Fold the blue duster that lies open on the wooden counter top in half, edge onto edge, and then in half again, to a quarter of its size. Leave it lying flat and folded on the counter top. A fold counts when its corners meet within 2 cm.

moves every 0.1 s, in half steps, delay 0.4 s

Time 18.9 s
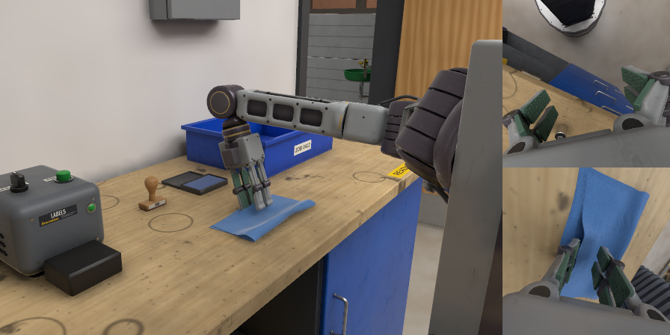C518 R502594481524595481575469441034e575546441 L447569284500600500512500401112e491523194

R494506503507500510500e503522489
R500492500
R501478499
R503464497
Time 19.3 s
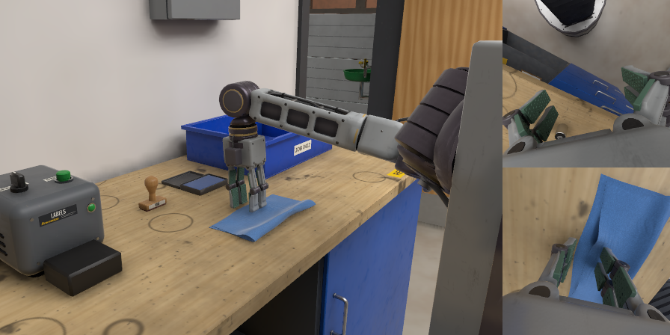C518 R497595485505600497578494438044e582554436 L447569284500600500512500401112e491523194

R506456495
R507462496
R504480496
hold
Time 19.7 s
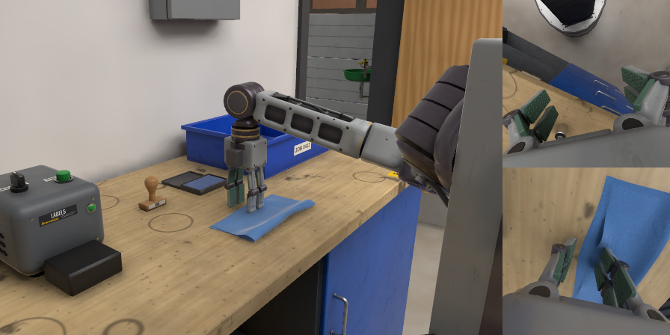C518 R497595485500600500579500438044e582557435 L447569284500600500512500401112e491523194

hold
hold
R522494488501500501500
R542494474503500503500
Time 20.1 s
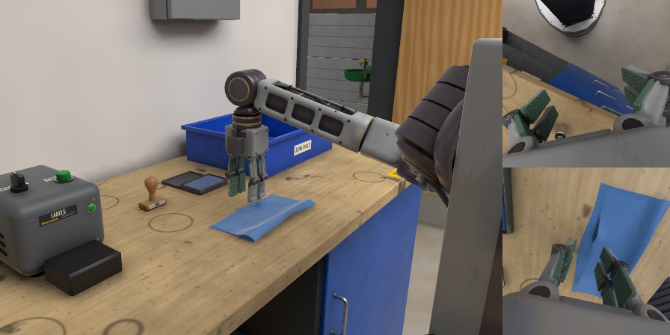C518 R497588485500600500579500438044e582556435 L447569284500600500512500401112e491523194

R556500461504500507500
R556506458504500507500
R548518463505500506500
R535524473
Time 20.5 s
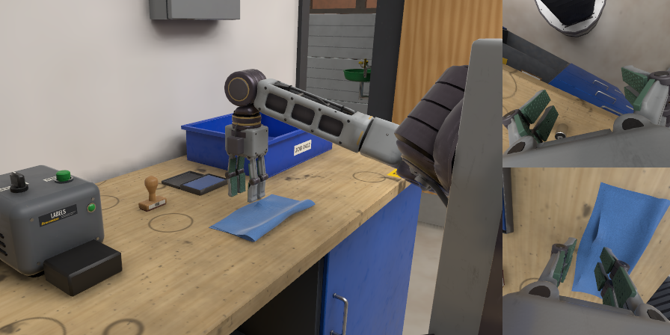C518 R498588484500600500579500438044e583557435 L447569284500600500512500401112e491523194

R520526484
R509524492
R504520496499500501500
R503516497
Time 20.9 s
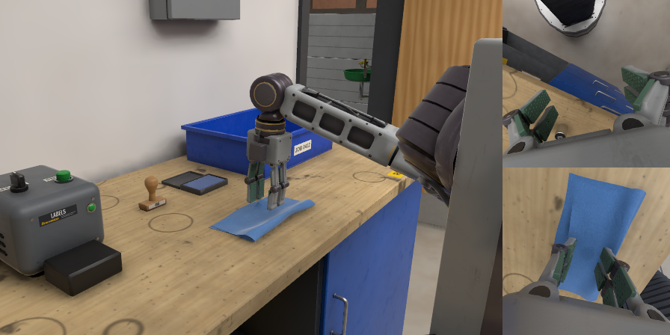C518 R509590477495600504578506438044e595563426 L447569284500600500512500401112e491523194

hold
R503504500
R503494500499500499500
R503480500499502499492
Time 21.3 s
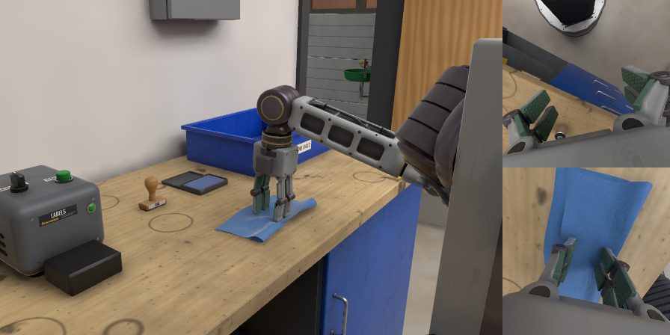C518 R511596474495600504578506438044e599565423 L447569284500600500512500401112e491523194

R501472501499516499500
R501470501500530500500e491492511
R506474503500536500500e491498508
R508474506500538500500
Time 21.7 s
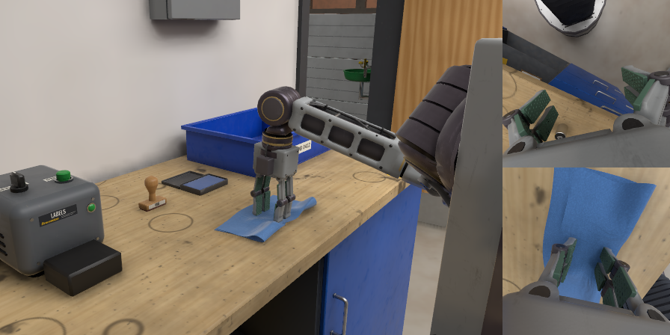C518 R511596474495600503578506438044e598565423 L447569284500600500512500401112e491523194

R510476513500540500500
R512478519500540500500
R515480522500538500500
R516484523500538500500
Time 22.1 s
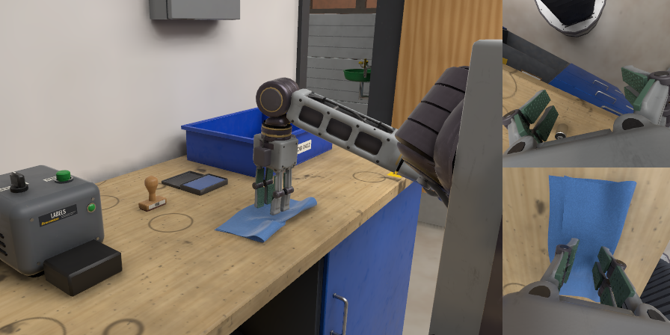C518 R512591475496600503567505426036e597564424 L447569284500600500512500401112e491523194

R516488526499538499500
R518488527499538499500
R518490527500538500500
R519494529501538499500
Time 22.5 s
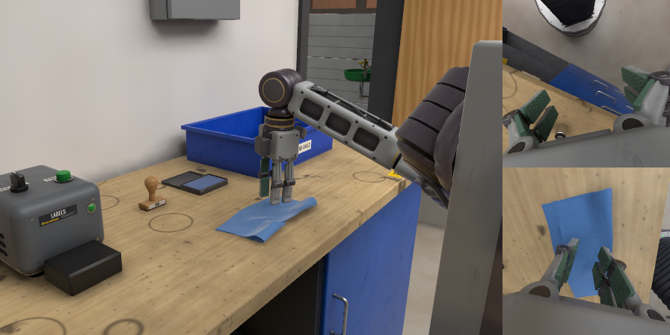C518 R514587479497600504543505410036e595565425 L447569284500600500512500401112e491523194

R519496529501538499500
R518498527500540500500
R519500526500540500500
R519502526500538500500
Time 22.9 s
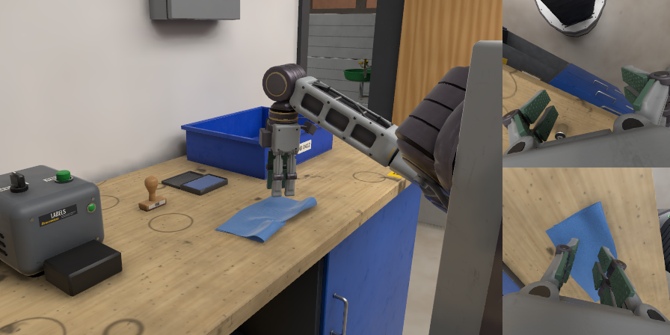C518 R517585485499600503516504401036e593566426 L447569284500600500512500401112e491523194

R518502525500538500500e491496505
R516504523501540499500
R515506522501538499500
R514508520500538500500
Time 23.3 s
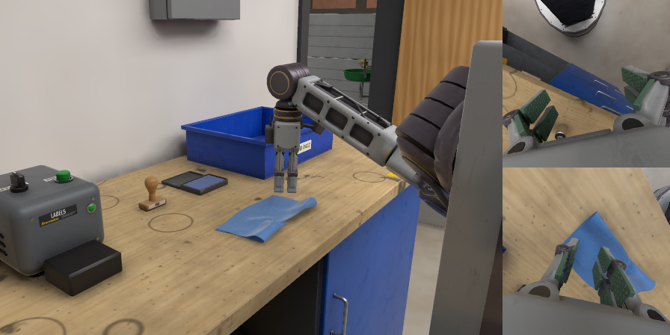C518 R520585491500600503488503401036e590567427 L447569284500600500512500401112e491523194

R511510514500538500500
R508510509500536500500e497498503
R506506503500524500500e503494503
hold
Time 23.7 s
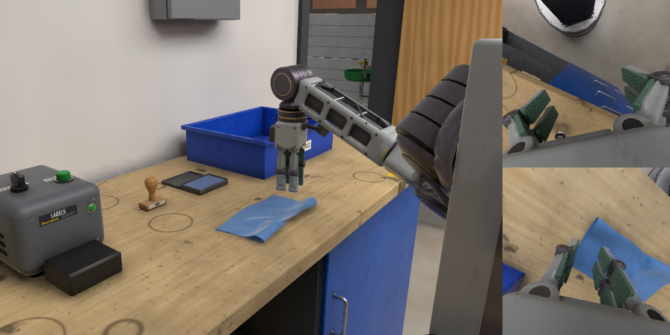C518 R523587496501600503461503408036e589567427 L447569284500600500512500401112e491523194

hold
R501496499
R504496496
R517494484500502500500
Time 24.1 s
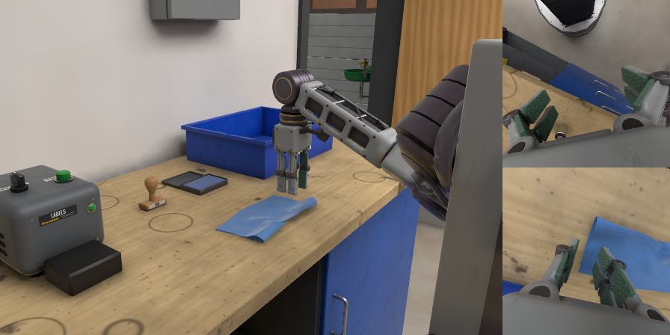C518 R525589499502600502440503420036e588567428 L447569284500600500512500401112e491523194

R533492471
R538492467500502500500
R533496471
R522504482
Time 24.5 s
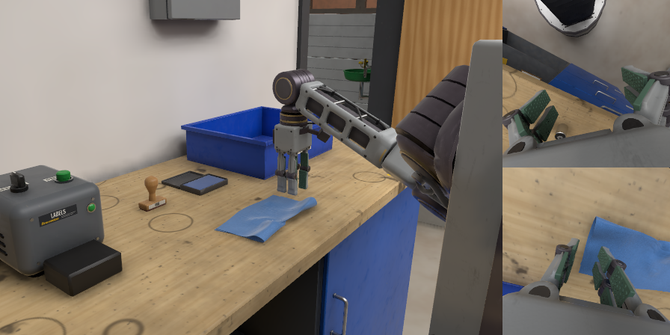C518 R525589499502600502440503420036e588567428 L447569284500600500512500401112e491523194

R510510493500500500500
R499514501
R494516505
R493514507
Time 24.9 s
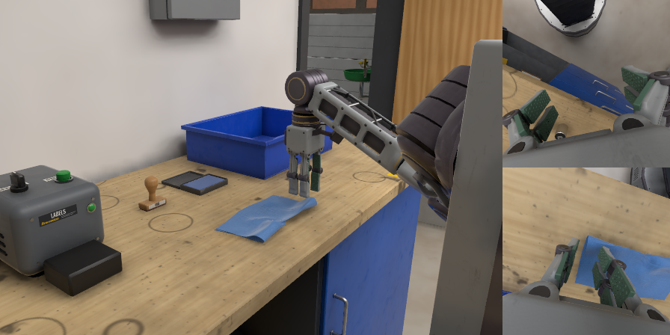C518 R531589493502600502439503421036e594570423 L447569284500600500512500401112e491523194

R491512505
R491512505
R494510505
R497504503
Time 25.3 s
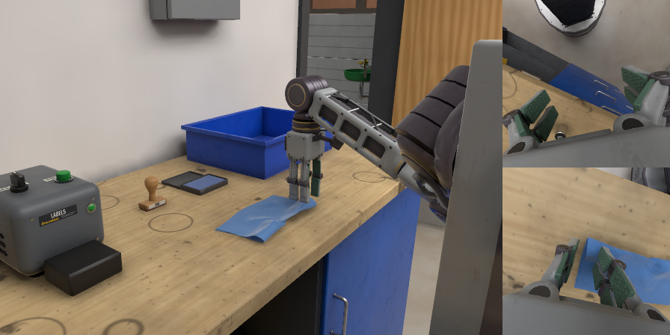C518 R531593493502600502438503421036e594571422 L447569284500600500512500401112e491523194

hold
hold
hold
R497498503
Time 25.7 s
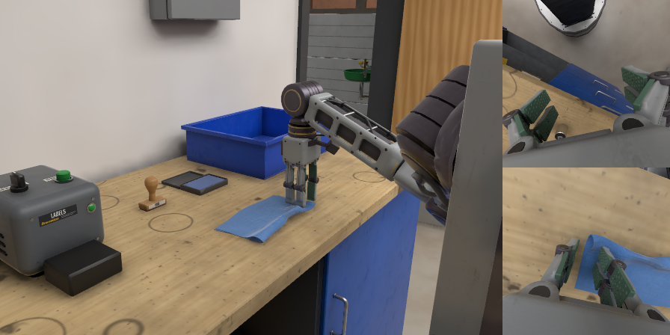C518 R530595495502600502438503421036e593571423 L447569284500600500512500401112e491523194

R491498505
R493500504
R497502503
R501504501
R503506500500502500500
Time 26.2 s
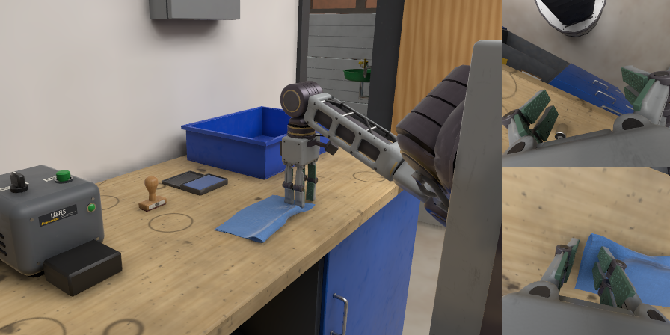C518 R529596495502600502439503421036e592571423 L447569284500600500512500401112e491523194

R506506500500510500500
R510506502501520499500
R514506503501530499500
R518506502501538499500e510494499
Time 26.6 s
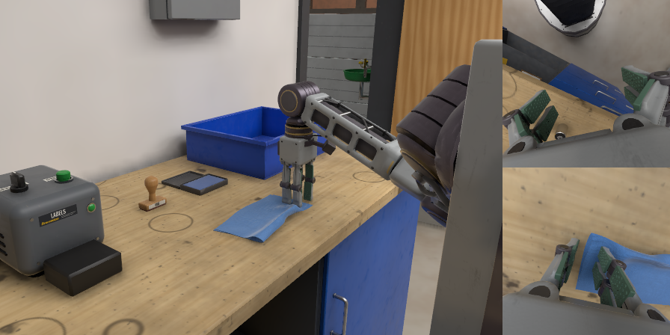C518 R528596496502600502439503421036e591571424 L447569284500600500512500401112e491523194

R520506501501542499500e518486499
R523506498501542499500e514494498
R524506496500542497500
R524506496500540497500
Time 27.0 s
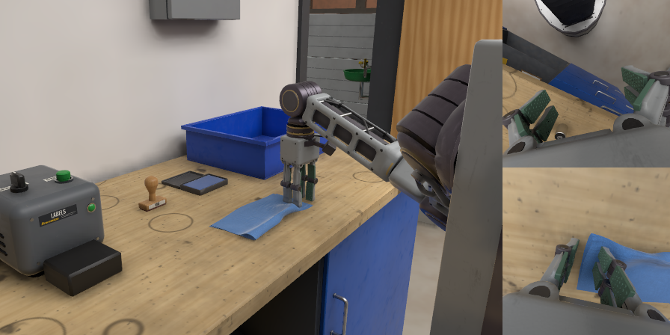C518 R529596497502600502427503432037e590572423 L447569284500600500512500401112e491523194

R524506494500540497500e505508490
R524506491500542497500e519494491
R526506489500542497500e520494492
R527506488500542497500
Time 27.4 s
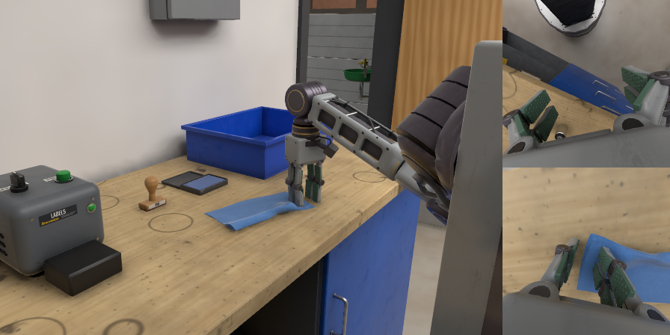C518 R532596496502600501412503452037e593571423 L447569284500600500512500401112e491523194

R527506488500540497500e510508488
R526506487500542497500e520494489
R527506485499542499500e522496488
R527506482499542499500e513508485
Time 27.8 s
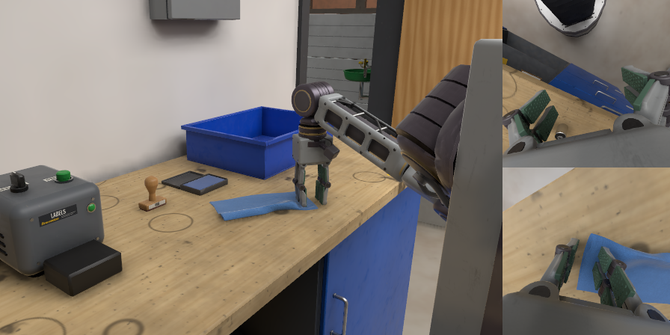C518 R536596495503600500402503483037e595571421 L447569284500600500512500401112e491523194

R527506482499542499500
R526506481499542496500
R525504479499540496500e510510485
R526504478497540497500e519500485
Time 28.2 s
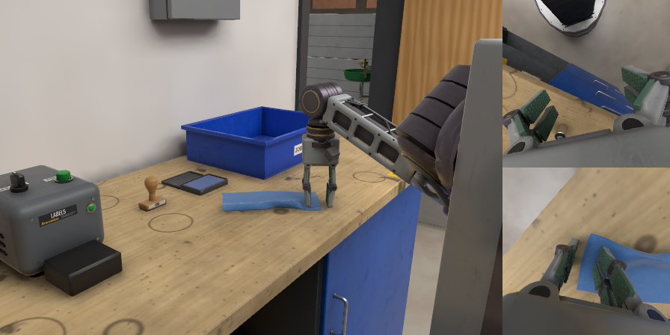C518 R540596493502600500400502508037e599571418 L447569284500600500512500401112e491523194

R528504477499540499500e525498482
R530504474499538499500e525498479
R536504468499532499500e528500474
R541504464497526497500e532498470
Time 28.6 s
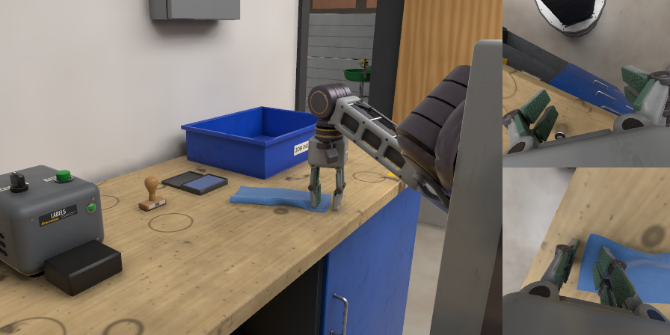C518 R545596489502600499408503539037e600574415 L447569284500600500512500401112e491523194

R541504464497520497500e531500468
R541504467499516499500e531498468
R536504471
R530504477
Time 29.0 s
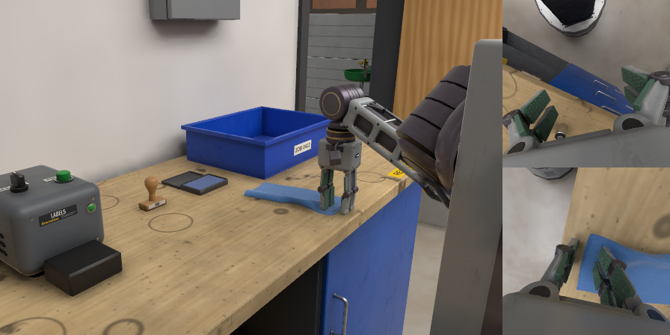C518 R550596484502600499420502560037e606574410 L447569284500600500512500401112e491523194

R520504486
R510504493497502497500
hold
hold
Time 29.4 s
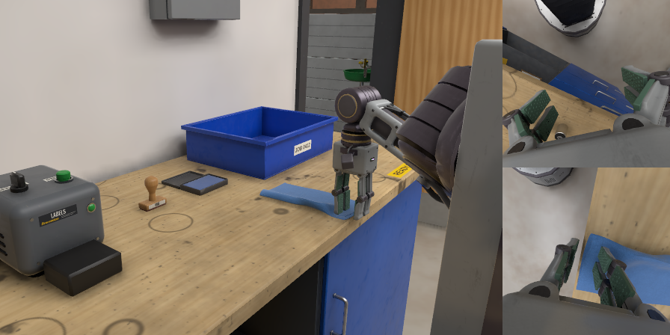C518 R557596478501600499426502567037e612574403 L447569284500600500512500401112e491523194

R509506495508498509500
R510508493516496517500
R512508492521498525500
R509510495521498525500
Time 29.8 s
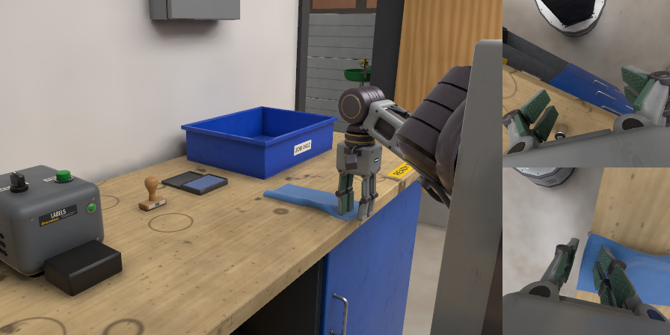C518 R558596477502600498426503568037e613575402 L447569284500600500512500401112e491523194

R507510496522496526500
R507510496522496526500
R507510496521496525500
R506508497519498523488
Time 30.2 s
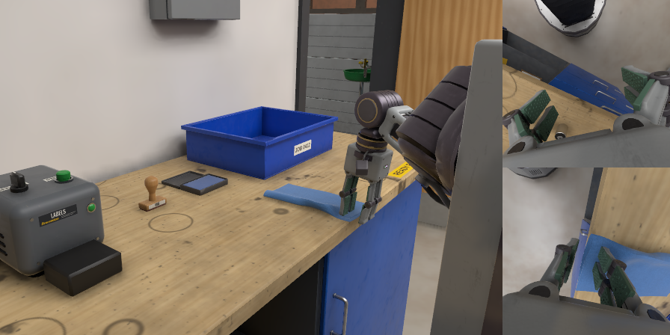C518 R559597476489599510426485566037e615579393 L447569284500600500512500401112e491523194

R504504499512498516500
R503498497505500506476
R504498499500500500500
R504500499499500499492
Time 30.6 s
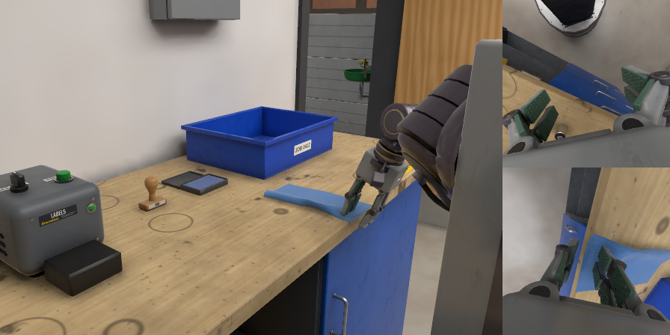C518 R560598476471592524429462559037e615586379 L447569284500600500512500401112e491523194

R503496500499500499493
R501496499
R501496499
R501494499499500499495
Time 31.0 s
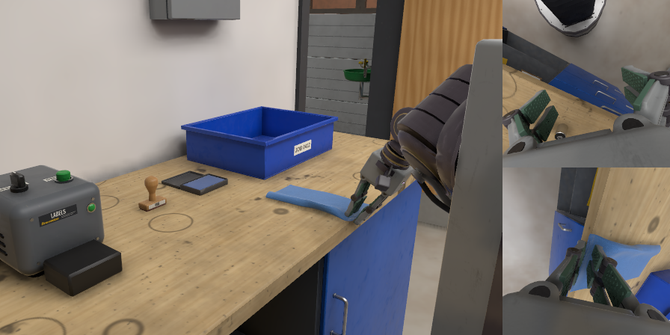C518 R560598476466590528431455557012e614588374 L447569284500600500512500401112e491523194

R501486499496500496500
R500478500493500490500
R494466505486500483500
R487458512481500477500
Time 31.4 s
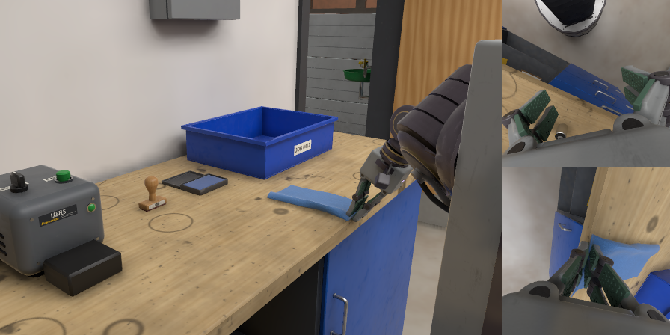C518 R560597476466590528431456557005e614588375 L447569284500600500512500401112e491523194

R477450519478498474500
R471448525478498474500
R462452530481498474500
R457458533484498477500e470430602
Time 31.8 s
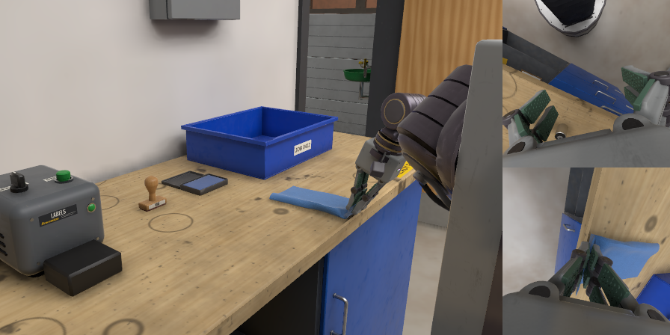C518 R559592477474594521427467560003e615585382 L447569284500600500512500401112e491523194

R452466537485498481500e473422591
R455472537489498486500e471422580
R459484533492498488500e469442560
R467490526496500493500e468462544
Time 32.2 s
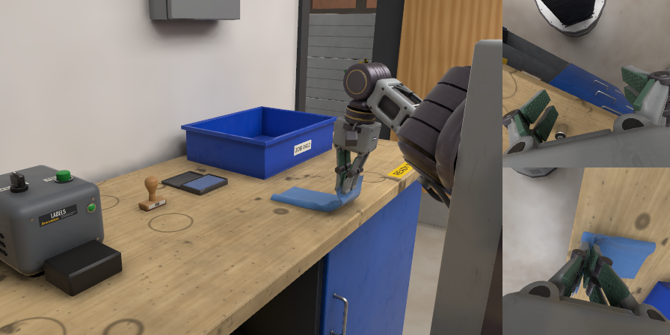C518 R553584482490599507423488562003e612573405 L447569284500600500512500401112e491523194

R480494514497500497500e479482525
R496496504
hold
hold
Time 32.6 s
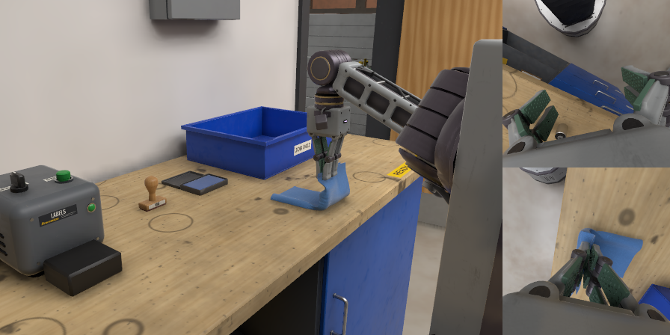C518 R542578490503600497421504562003e606558422 L447569284500600500512500401112e491523194

hold
hold
hold
R484502509496500493500
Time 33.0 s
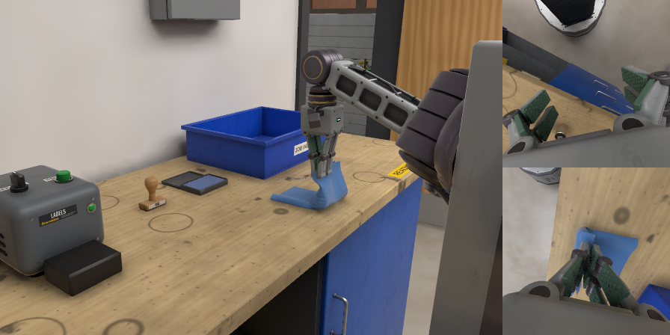C518 R540578492504600496421505562003e604555424 L447569284500600500512500401112e491523194

R468508522492498488500e458464543
R454516533488498484500e440454553
R452522534486498483500e431456552
R454528533488498481500
R458532529489496483500
